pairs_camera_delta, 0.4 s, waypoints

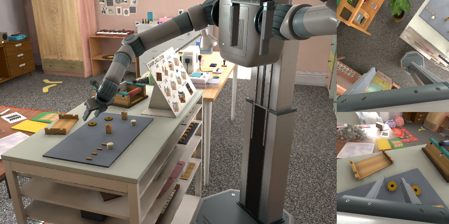R -381 20 1665, -47 46 75, 73 -27 63, 55. L 232 -193 991, 2 92 38, -44 -34 83, 128. Base. Camera 698, -2 -92 -38

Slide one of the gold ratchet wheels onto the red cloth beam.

R: position x=+5 y=+29 z=+11 | L: position x=+0 y=+0 z=+0 rotation rx=-0.1 ry=+0.0 rz=+0.0 | base forward=+0 left=+0 turn_left=+0.0
